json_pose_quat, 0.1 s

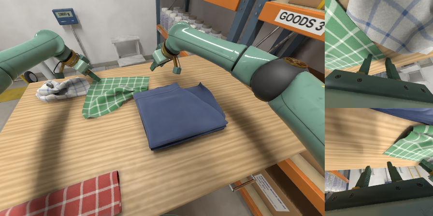R 753 26 877, 46 41 -79, -66 75 1, 47. L 749 349 816, 31 -26 -91, 61 79 -2, 38. Base. Head 0 50. Camera 226 0 1192, 64 0 -77, 0 -100 0
{"right": {"position": [0.753, 0.026, 0.877], "rotation": [0.304, -0.333, 0.885, 0.118], "gripper": 0.047}, "left": {"position": [0.749, 0.349, 0.816], "rotation": [0.196, 0.316, 0.925, -0.076], "gripper": 0.038}, "base": [0.000, 0.000, 0.000], "head": [0.001, 0.872]}

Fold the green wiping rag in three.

{"right": {"position": [0.754, 0.027, 0.877]}, "left": {"position": [0.750, 0.349, 0.812], "rotation": [0.194, 0.317, 0.925, -0.072], "gripper": 0.030}}
